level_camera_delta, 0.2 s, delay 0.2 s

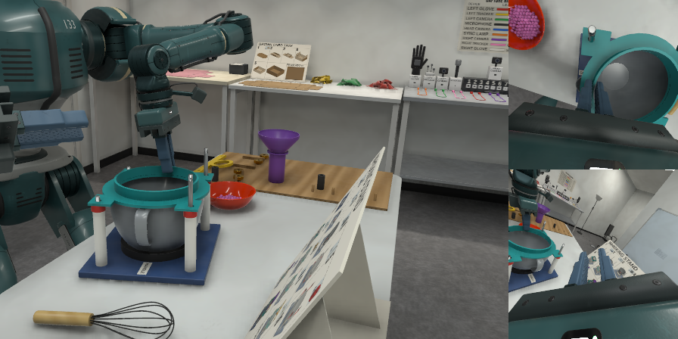R -216 132 579, 79 1 61, 44 -71 -55, 20. L -162 284 930, 17 99 -2, -14 1 -99, 8. Base. Camera 439, 1 29 96, 100 -4 0

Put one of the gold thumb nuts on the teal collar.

R500500500 L500495500500500498509
